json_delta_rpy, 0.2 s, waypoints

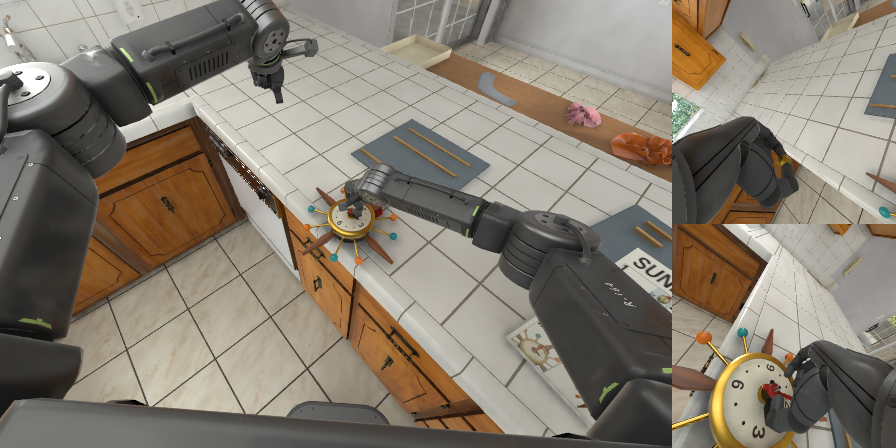R 619 -9 88, 0 0 -100, 92 39 0, 15, tips 14 20 91, 14 58 92, 5 36 62, -9 33 55, -18 32 49. L 704 167 341, 0 0 -100, -95 -31 0, 2, tips 15 -28 90, 15 -49 92, 5 -37 54, -8 -33 49, -17 -32 46. Base. Head 4 53. Camera 130 5 673, 59 4 -80, 6 -100 0

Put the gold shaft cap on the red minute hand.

{"right": {"position": {"x": -6.1, "y": -16.0, "z": 25.8}, "rotation": {"roll": 0.0, "pitch": 0.1, "yaw": 0.1}, "thumb": {"thumb_x": 0.1, "thumb_y": 0.1, "thumb_z": 0.0}, "index": {"index_x": -0.8, "index_y": 0.4, "index_z": -0.7}, "middle": {"middle_x": 0.0, "middle_y": 0.0, "middle_z": 0.1}, "ring": {"ring_x": -0.1, "ring_y": 0.1, "ring_z": 0.3}, "little": {"little_x": 0.0, "little_y": 0.0, "little_z": 1.0}}, "left": {"position": {"x": 0.0, "y": 0.2, "z": 0.0}, "rotation": {"roll": 0.1, "pitch": 0.0, "yaw": 0.0}, "grip": 0.00, "thumb": {"thumb_x": 0.7, "thumb_y": -6.1, "thumb_z": -2.4}, "index": {"index_x": 1.1, "index_y": 6.1, "index_z": -2.8}, "middle": {"middle_x": 0.0, "middle_y": 0.0, "middle_z": -0.3}, "ring": {"ring_x": -0.1, "ring_y": -0.2, "ring_z": -0.5}, "little": {"little_x": 0.5, "little_y": 0.1, "little_z": 0.2}}}
